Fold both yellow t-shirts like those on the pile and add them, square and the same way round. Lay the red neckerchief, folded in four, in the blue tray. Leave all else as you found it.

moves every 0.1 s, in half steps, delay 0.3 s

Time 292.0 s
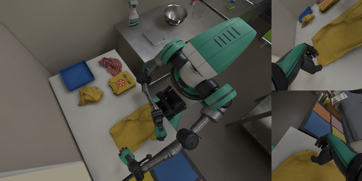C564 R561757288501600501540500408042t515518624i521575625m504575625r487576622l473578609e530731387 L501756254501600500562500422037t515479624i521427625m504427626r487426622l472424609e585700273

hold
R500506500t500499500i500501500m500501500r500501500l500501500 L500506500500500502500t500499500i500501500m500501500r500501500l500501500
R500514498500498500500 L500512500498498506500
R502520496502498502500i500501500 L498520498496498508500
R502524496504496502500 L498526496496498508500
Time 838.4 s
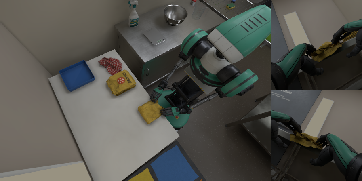C564 R560783362458548423464413466064t515508624i521587625m504587626r488586621l472590609e632746468 L574781337412547491545588518064t515492624i521414625m503414625r488413621l473412609e697745373

hold
Li501502501
hold
hold
Ri500497500m501498500 Li500502500
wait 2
R500502502498500502500 L500502502500500502500i499501500
Rm500497500 L502502502498500504500e502502494
R502504502496500504500 L502502502498500506500e502504490
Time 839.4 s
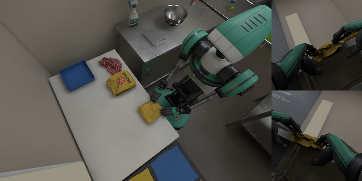C564 R560783362457546422466412467064t515508624i521586625m504586625r488586621l472590609e632746467 L574781337411545491543589517063t515492624i522414626m504414625r488413621l473412609e697746372

R504504504494500506500 L504504504496500506500e500504492
R506504504494500506500 L504504504496500508500e498502494
R504504504494500504500 L504502504496500508500
R504504502494500504500e490502502 L502502504498500506500i500502499e498504492
R504504502496500504500e486502504 L502502502498500506500e500504488
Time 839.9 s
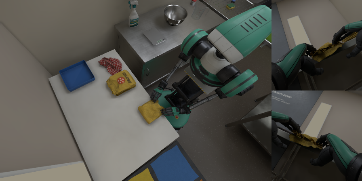C564 R561783362455541420470409471063t515508624i521586625m504586625r488586621l472590609e632747466 L575781338409540490538591515064t515492624i521414626m504414625r488413621l473412609e697746371

R502502502498500504500e488500504 Le500504488
R500502502498500502500m499498500e490500504 L500502500498500502500m499501500
R500502500
Li500500501
Ri501498500 L500500500
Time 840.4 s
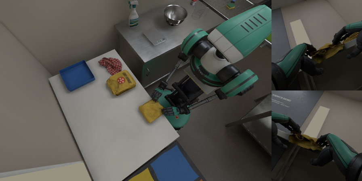C564 R561784363454536419473407474063t515508624i521586625m504586625r488586621l472590609e630747467 L575781338407535489534593513063t515492624i521415625m504414625r488413621l473412609e697747369

hold
Lm501501499
Ri500498500 Li501501500
hold
Rt500502500m501497500r500499500 Lt500499500i501500500m500501500r500501500
R500496500t500506500i499494500m501494500r500495500l500496500 L498496500t500494500i500504499m500505500r500505500l500505500e504502492
R498486498i499495500m500495500 L498488498502500502500i499504500m500505501e508500488
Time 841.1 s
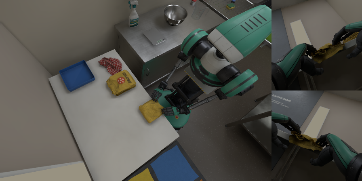C564 R562784363454536419473407474063t515508624i522586625m503586625r488586621l472590609e630747467 L576781338407535489534593513063t515492624i521414626m504414625r488413621l473412609e697747369

R498484496t500505500i500495500m500495500r500495500l500496500 L498486498t500495500i499505500r500505500l500504500e510500488
R498486496t500504500i500495500m500495500r500495500l500495500 L498488500t500496500i500505500m500505500r500505500l500504500e508500490
R498490498t500504500i500495500m500495500r500495500l500495500 L498492500t500496500i500505500m500505500r500505500l500504500e506502490
R498492498t500504500i500495500m500495500r500495500l500495500 L496492500t500496500i500505500m500505500r500505500l500504500e506500488
R498494498t500503500i500495500m500495500r500495500l500495500 L496492498t500496500i500505500m500505500r500505500l500504500e504500488
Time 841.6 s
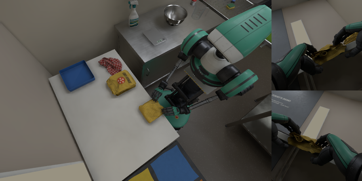C564 R561781362454536419473407474050t515515624i521580625m504580625r488580621l472584609e630747467 L575779338407535489533593514051t515486624i521420625m504420625r488420621l473418609e698747367

R498492498t500503500i500495500m500495500r500495500l500495500 L498494498t500496500i500505500m500505500r500505500l500504500e504500488
R498492498t499503500i500495500m500495500r500495500l500495500 L498494498t500496500i500505500m500505500r500505500l500504500e506502490
R498494498t499504500i500495500m500495500r500495500l500495500 L498494500t500496500i500505500m500505500r500505500l500504500e506502490
R498494498t500504500i500495500m500495500r500495500l500495500 L498494500t500496500i500505500m500505500r500505500l500505500e506500490
R498494498t500504500i500494500m500495500r500495500l500495500 L498494498t500496500i500505500m500505500r500505500l500505500e504500488
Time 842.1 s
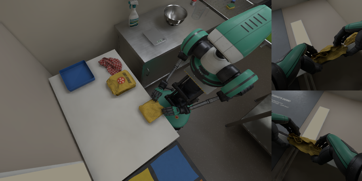C564 R561779362454536419473407474037t515520624i521572625m504572625r488572621l472575609e630747468 L574777338407534489533593514037t515480624i521428625m504428625r488428621l473425609e700747364

R500494498t500504500i500494500m500495500r500495500l500495500 L498494498t500496500i500505500m500505500r500505500l500505500e504500488
R500494498t500504500i500494500m500495500r500495500l500495500 L498494500t500496500i500505500m500506500r500505500l500505500e504500490
R498494498t500504500i500494500m500495500r500495500l500495500 L498492500t500496500i500506500m500506500r500505500l500505500e504500490
R498494498t500504500i500494500m500495500r500495500l501494500 L498494500t500496500i500506500m500506500r500505500l500505500e504500490
R498492498t500504500i500493499m500494499r500495500l501494500 L498494498t500495500i500506500m500506500r500505500l500505500e504500492
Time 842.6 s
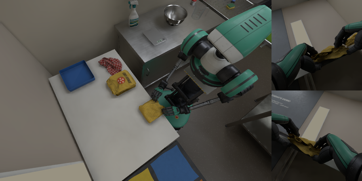C564 R560778361454536419473407474023t515526624i521563626m504564626r488563622l472567609e630747468 L574776337407534489533593514024t515474624i521435626m504435626r488437621l472433609e701747361

Rt500505500i500493499m500494499r500495500l500494500 L498494498t500495500i500507499m500506499r500505500l500505500e502500496
R500496500t500505500i500494500m500495500r500495500l500495500 L498496500t500495500i500507499m500507499r500505500l500506500e502500498
R500496500t500505500i500494500m500495500r500495500l500495500 L498496500t500494500i500506500m500506500r500505500l500506500
R498496500t500506500i500492499m500494500r500495500l500494500 Lt500494500i500506500m500506500r500505500l500506500
Rt500507499i500491497m500493499r500495500l500494500 L500498500t500493499i500507499m500507499r500505500l500506500
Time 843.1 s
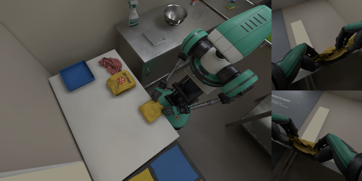C564 R560776361454536419473407474012t515530624i521556626m504557625r488556622l472558609e630747468 L573774337407534489533593514011t515469625i521443626m504443626r488444622l472440609e701747359

Rt500503499i499495499m500493499r500494500l500495500 Lt500491499i500509498m500508498r500505500l501506500
Rt500506498i499495498m500496498 Lt501487496i499509497m500506497
Rt501519494i498489496m501494496 Lt502474491i498515494m501510495
Rt502531489i498482493m501491495 Lt504462483i497520491m501513493
Rt504537484i498478490m501489494 Lt505461482i497521491m501514493
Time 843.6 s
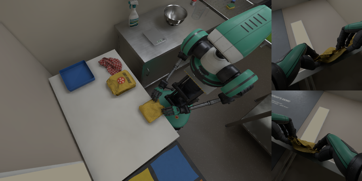C564 R560776361454536419473407474008t515530625i522554627m503553627r487548622l472550610e630747468 L573773337407534489533594514005t515467626i522448626m503447627r488452622l472451610e701747359

Ri497478490
Ri497477490m501488494
hold
Rt504535484
Rm501487494
hold
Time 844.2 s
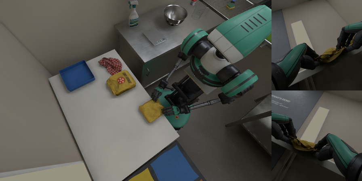C564 R560776361454536419473407474005t515534625i521554627m503554627r487548622l472549609e630747468 L573773337406534489532594514003t514465625i521448626m501447627r488453622l473451609e701747359

R500496498502500498500i498476489 L498498498502500496500
R498486498506500496500t504536483 L498488498502500492500
R496472496510500492500 L496476496504500486500
R494458494512500488500 L494462496507498484500
R492452494512500486500 L492454494507498482500
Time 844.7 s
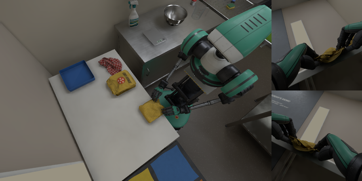C564 R559774361454538420472408473004t515534625i522554627m502553627r487548622l472549609e630746469 L573772337407536489534593514002t515465625i521448626m501448627r488453622l473451609e702747359

R490450494514500486500 L490454494507500482500
R488454492514500486500 L488456492507500482500
R486456490512500486500 L486456488507500482500
R484456489512500486500 L484456487507500484500
R482456487512500488500 L480458487508502486500
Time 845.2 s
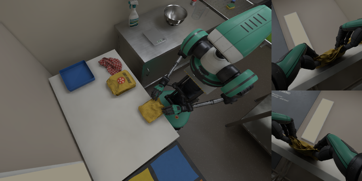C564 R557765360459551424462415463004t515534625i522554627m502553627r487547622l472549609e630744473 L571763336414550492548586520002t515465625i521448626m501449627r488453622l473451609e706746358

R477456485510498488500 L475458485510502486500
R473458485510498486500 L473458483509500484500
R471460483512500486500 L473460483507500484500
R471462481512500486500 L471462483507500484500
R471464481512500486500 L471462481507502484500
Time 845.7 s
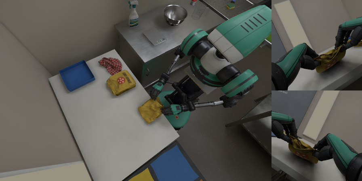C564 R552754356467563429452425455004t515534625i522553627m502553627r488547622l472549609e622745474 L566753332422562497560576526002t514465625i521448626m501449627r488453622l473451609e703747352

R469466481512498488500 L469464479509502484500
R469470481512498488500m503488494 L469470479509500484500
R469474481512500486500 L471474479509500484500
R469476483511500484500 L471474481507500484500
R469476483511500484500 L471476481509500484500
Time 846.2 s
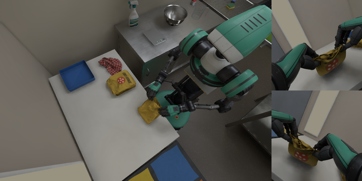C564 R544744351478574437443437447004t515534625i522553626m503553627r488547622l472549609e603747468 L558743327433574504571563532002t514465625i521448626m501449626r488453622l473451609e688751340

R469476481513500484500 L471478481509500482500
R469478481513500484500 L469478479509500482500
R469480481511500484500 L469480479511500482500t505462482e437484458
R467480481511500484500 L469480479511500484500e442476444
R467482479513500484500 L469482479509500484500e444472448
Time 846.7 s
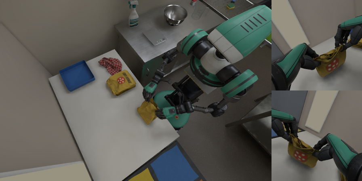C564 R536739346490583445435453440004t516533625i522553626m506553627r488547622l472549609e588746457 L551737322445583511580548536002t514465625i521448626m501449626r488453622l473451609e671751332

R467484479513500484500 L469484479509500482500
R469486481511500484500 L469486479509500482500
R471488483510500486500 L471488481510500486500e453472472
R478492487508500490500 L480492487508500490500e467476473
R484494491506500494500 L488494488504500492500
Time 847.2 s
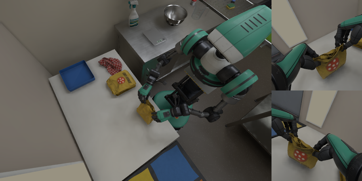C564 R529735340504589455430470436004t515533625i522552626m506553627r488547622l472549609e575741445 L543733317459589520586531540002t514465625i521448626m501449626r488453622l473451609e656744321

R492496494504500496500 L492496494502500494500
hold
hold
hold
hold
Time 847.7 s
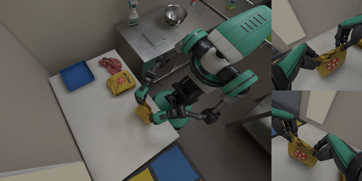C564 R525734338509591459428478434004t515533625i522552626m506553627r488547622l472549609e571738440 L540732315466591523588523541002t514465625i521448626m501449626r488453622l473451609e650740317

hold
hold
hold
hold
R500496500 L500496500
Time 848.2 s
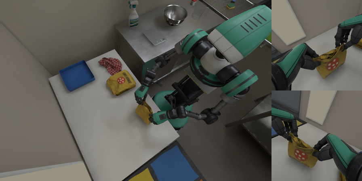C564 R525734338509591459428477434004t515533625i522552626m506553627r488547622l472549609e571738440 L540732315466591523588523541002t514465625i521448626m501449626r488453622l473451609e650740317

R500482500e500482502 L500482500e502484502
R500462502e502462502 L502464500500500502500e504464504
R502448502e502448502 L502448500e504448502
R504450502e502448502 L502450502e502448502
R502456500e502450502 L500456500e500450502
R498468500e506454504 L500468500e504454506
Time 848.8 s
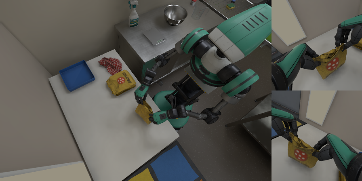C564 R525729338509591459428477434004t515533625i522552626m506553627r488547622l472549609e571734440 L539728315465591523588524541002t514465625i521448626m501449626r488453622l473451609e650737317

R498486500e508470504 L500486500500500498500e506470506
L500498500
hold
hold
hold
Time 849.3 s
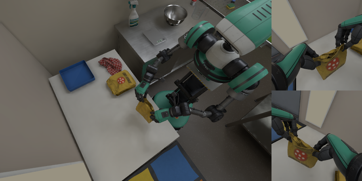C564 R525720338509591459428478434004t515533625i522552626m506553627r488547622l472549609e572722441 L540718315465591523588523541002t514465625i521448626m501449626r488453622l473451609e651724319

hold
hold
R500498500
hold
R500498502 L500498502
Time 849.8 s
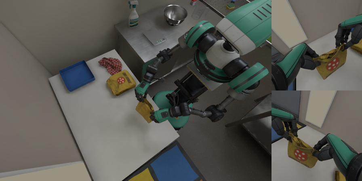C564 R525720338509591459428478434004t515533625i522552626m506553627r488547622l472549609e572722441 L540718315465591523588523541002t514465625i521448626m501449626r488453622l473451609e651725318

R502498510 L502498512
R503496520 L505496522500498500500
R503494534500498498500 L507494536502496500500e504502498
R503492544502496498500 L507492546502494500500e504498492
R505492546502494498500 L510492548500494500500
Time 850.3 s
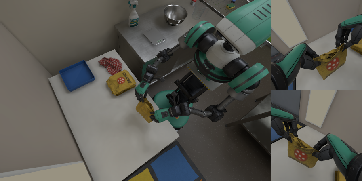C564 R526720339509591459428477434004t515533625i522552626m506553627r488547622l472549609e572722442 L540718316465591523588523541002t514465625i521448626m501449626r488453622l473451609e651725319

R503492546 L510490550500494500500
R503492546500496498500 L508492550500494498500e494500502
R505492546500496500500 L508492550500494498500e494492490
R503492544500496500500 L508492548502494500500e494494496
R503492544502496498500 L510490550502494500500e492494498
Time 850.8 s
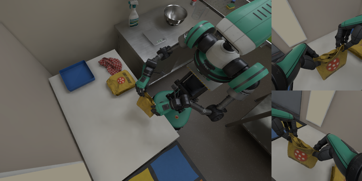C564 R526718350511591459430478432004t515533625i522552626m506553627r488547622l472549609e573723452 L542716328464591522586523546002t514465625i521448626m501449626r488453622l473451609e651726320

R505492544502496498500 L510492550500494498500e488494496
R505492546500494498500 L508492548500494500500e486494500
R505492546 L508492548502494500500e484492501
R503492546500496498500 L508492550e482488495
R503494544502496500500 L510492550500496498500e478484491
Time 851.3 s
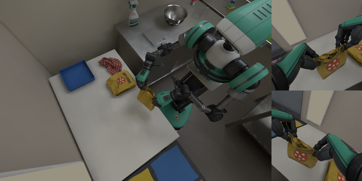C564 R527716362513591460432479430004t515533625i522552626m506552627r488547622l472549609e575722461 L544714341463591520583523551002t514465625i521448626m501449626r488453622l473451609e649724319

R503492544502496500500 L510492548500494498500e476482493
R505492544502496498500 L508490548502494500500e474480495
R505492546500494498500 L508492550502494500500e474480499
R505492546 L510494550500494500500e472488511
R503492546502496498500 L510492548500494500500
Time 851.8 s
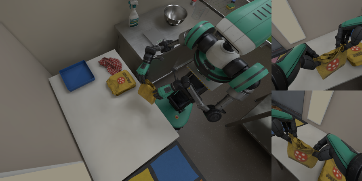C564 R528714375515591460434479428004t516533625i522552626m506552627r488547622l472549609e578721470 L546712354462591518580522556002t514465625i521448626m501449626r488453622l473451609e644720317

R503494544502496498500 L508492548502494498500
R503492544500496498500 L508490548502494498500
R505492544500496498500 L508492550500494500500
R505492544502494498500 L510492550500494500500
R503492544 L510492548500494500500
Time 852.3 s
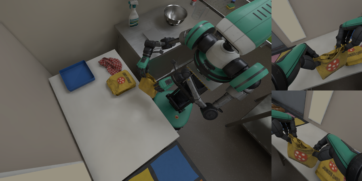C564 R529712387517590461437479425004t516533625i522552626m506552626r488547622l472549609e582720477 L548711367461591517577521560002t514465625i521448626m501449626r488453622l473451609e637719323

R503492544502496500500m499488494 L508492548500494500500e475490531
R503494544500496500500 L508492548500494500500e471482523
R503494546500494498500 L508492550502494498500e467474517
R503492546 L510494550502494498500e464470515
R503492544502496498500 L508492548500494500500e464468515
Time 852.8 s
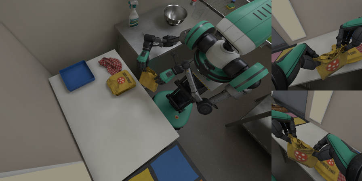C564 R530711399519590461439480423004t516533625i522552626m505552626r488547622l472549609e586719482 L550709380460590515573522565002t513465625i521448626m501449626r488453622l473451609e630717331

R503494538 L507494542500496500500e468470515
R503494534502496500500 L507492536500496500500e472470513
R503494524 L505494528e478474509
R503496516500498498500 L503496518502498498500e484482507
R502500508 L502500508
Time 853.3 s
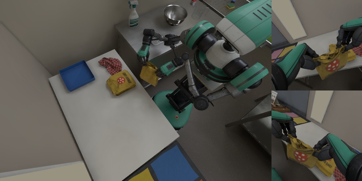C564 R530709411521590462441480421004t516533625i522552626m504552626r488547622l472549609e590719485 L552707392460591513570521568002t513465625i521448626m501449626r488453622l473451609e622709335

L500498502500500500500
L500498500
R500498500
R500498500
hold
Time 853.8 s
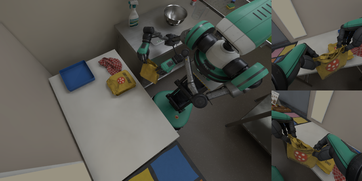C564 R531709414522590462442480421004t516533625i522552626m504552626r488547622l472549609e591719485 L552707395460591513569521569002t513465625i521448626m501449626r488453622l473451609e620707336

hold
hold
hold
B502500498
B507501494
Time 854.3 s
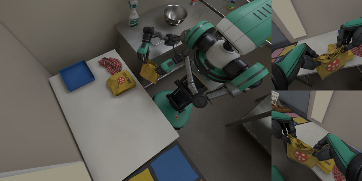C564 R531709414522590462442480421004t516533625i522552626m504552626r488547622l472549609e590719485 L552707395460591513569521569002t513465625i521448626m501449626r488453622l473451609e620707336

B515501488
B522502482
B528502476
B533503472
B538502469
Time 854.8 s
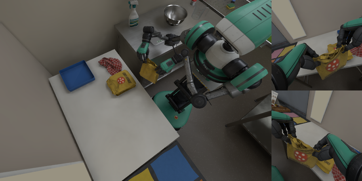C564 R530708415521590461441480422004t516533625i522552626m504552626r488547622l472549609e590719485 L550706396460591513570521568002t513465625i521448626m501449626r488453622l473451609e616707335

B541503466
B543503464
B544503463
B543502464
B541503466
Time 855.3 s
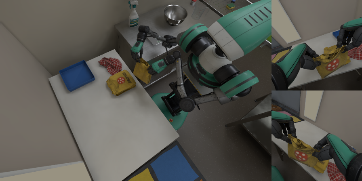C564 R515708417516590459432480429004t515533625i522552626m504552626r488547622l472549609e583719479 L533707396462591518578521559002t514465625i521448626m501449626r488453622l473451609e589707327

B538503469
B534502472
B528502477
B521502482
B514501488
